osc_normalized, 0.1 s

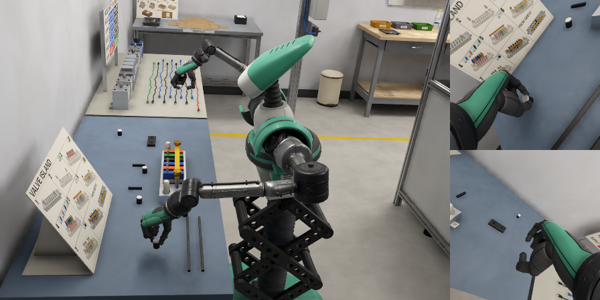R 379 -419 224, 0 2 -100, 100 0 0, 16, tips 17 25 106, 17 68 108, 7 44 74, -10 40 66, -21 39 59. L 463 450 52, 0 0 -100, -92 38 0, 3, tips 15 -34 124, 17 -60 126, 7 -44 67, -10 -40 59, -21 -39 54. Base. Camera 421 1564 897, -11 -89 -44, -99 9 7

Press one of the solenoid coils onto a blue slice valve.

[0.000, 0.000, 0.000, 0.000, 0.000, 0.000, 0.67, 0.000, 0.000, 0.000, 0.000, 0.000, 0.000, 0.000, 0.000, 0.000, 0.000, 0.000, 0.000, 0.000, 0.000, 0.000, 0.000, 0.000, 0.000, 0.000, 0.000, 0.000, 1.00, 0.000, 0.000, 0.000, 0.000, 0.000, 0.000, 0.000, 0.000, -0.015, 0.001, -0.004, -0.007, -0.002, -0.007, -0.010, 0.000, 0.000, 0.000]
